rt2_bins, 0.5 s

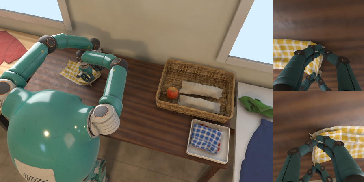R 470 76 816, 3 2 -100, 17 99 2, 0, tips 0 -12 145, 12 2 146, -12 2 147. L 577 46 817, 1 2 -100, -19 -98 -2, 0, tips 0 11 144, 12 1 145, -12 -2 146. Base. Camera -385 -476 2050, 56 14 -81, 27 -96 2

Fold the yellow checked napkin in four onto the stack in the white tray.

0 128 129 134 128 128 128 255 128 128 128 128 128 128 128 128 128 129 130 134 128 128 128 255 128 128 128 128 128 128 128 128 128 128 128 128
